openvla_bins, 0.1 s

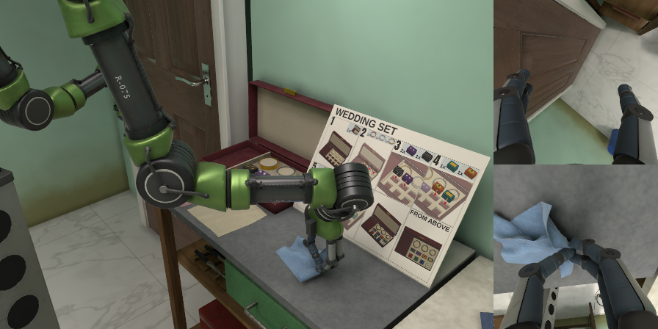R 170 222 1015, 7 90 44, 62 31 -73, 0, tips 0 -11 143, 12 1 146, -12 -4 144. L -340 -115 1523, 27 57 78, -43 79 -43, 126, tips 0 75 145, 12 -74 147, -12 -74 147. Camera 1514, -4 -88 -47

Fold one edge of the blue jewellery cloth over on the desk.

128 128 128 128 128 128 0 128 128 128 128 128 128 128 128 128 128 128 128 128 128 128 255 128 128 128 128 128 128 128 128 128
